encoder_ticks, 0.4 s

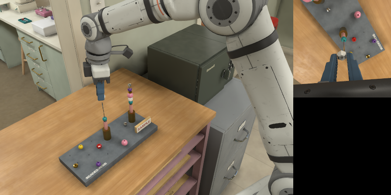R joints -25 27 87 4 63 125, 582 258 217, 2 8 -100, -98 22 0, 17. Torso joints 488. Camera -66 443 688, 71 -38 -60, -49 -87 -2
1765,2357,3036,2098,2763,3475,17,488

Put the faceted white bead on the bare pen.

1759,2354,3042,2097,2761,3482,13,488
